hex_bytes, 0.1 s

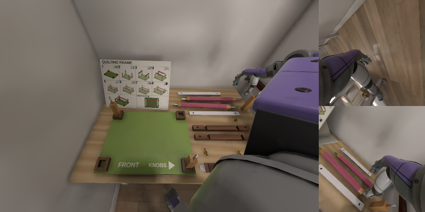R 426 361 430, 0 100 1, -19 -1 98, 61, tips 15 9 125, 24 84 125, 6 85 126, -10 40 66. L -10 841 -447, 92 40 -7, 33 -64 69, 96, tips 15 12 123, 21 -106 124, 4 -106 125, -13 -107 122. Base. Head -40 50. Camera 1325, 0 76 65, 100 0 0

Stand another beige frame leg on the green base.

6E37ED80F7FD81C8925D3800800800800800800800800800800800800800800800800800800000800800800800800800800800800800800800800800800800800
